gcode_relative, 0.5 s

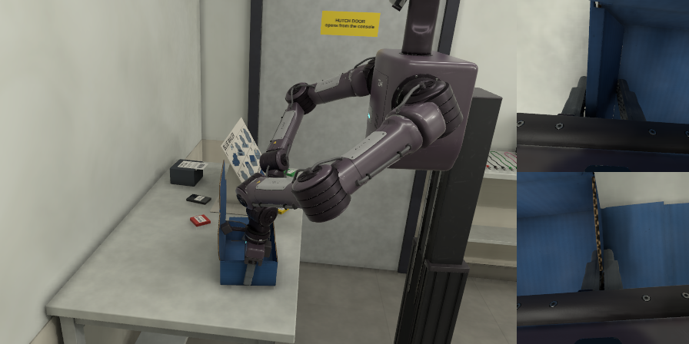R 473 -119 20, 44 2 -90, 5 -100 0, 2. L 451 104 24, 16 1 -99, 6 -100 0, 35. Base. Camera 407 1116 742, 2 -93 -37, -100 -4 3

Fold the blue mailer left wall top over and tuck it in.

T1 G91 G1 X-0.2 Y0.3 Z0.2 A0.0 B0.0 C0.0 S0.4
T2 G91 G1 X-0.3 Y8.5 Z-0.6 A0.0 B0.7 C0.0 S0.0
